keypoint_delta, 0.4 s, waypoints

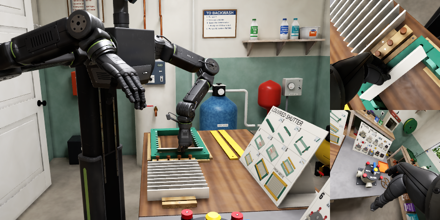R -97 126 668, 0 100 0, 86 0 -50, 81, tips 13 -10 103, 18 89 104, 3 90 105, -11 90 102, -24 88 86. L 66 476 1306, -8 78 62, -3 -62 78, 0, tips 13 -34 104, 20 -46 105, 5 -46 105, -9 -35 47, -18 -35 43. Base. Camera 539, 0 21 98, 100 2 0

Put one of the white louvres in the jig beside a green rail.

R500500500500500500500500500 L493509509508500501508500501t505464477i495519489m498520486r500499500l500500500 B500500500
